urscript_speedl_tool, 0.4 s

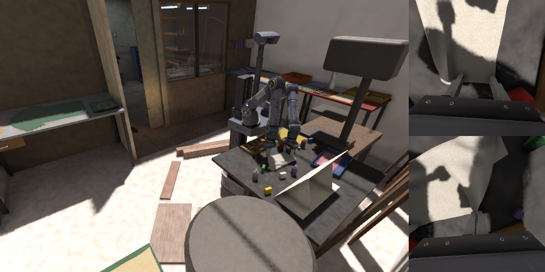R 491 930 1290, 0 100 0, -96 0 -27, 2. L 656 940 1322, 0 100 0, -41 0 91, 59. Base. Camera 1759, 0 51 86, 100 0 0

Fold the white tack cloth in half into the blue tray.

speedl(in_tool([0.000, 0.000, -0.001, 0.00, 0.00, 0.00]), a=5) # right
rq_move(243) # right
speedl(in_tool([0.001, 0.000, 0.012, 0.00, 0.00, 0.00]), a=5) # left
rq_move(118) # left
set_base([0.000, 0.000, 0.000])
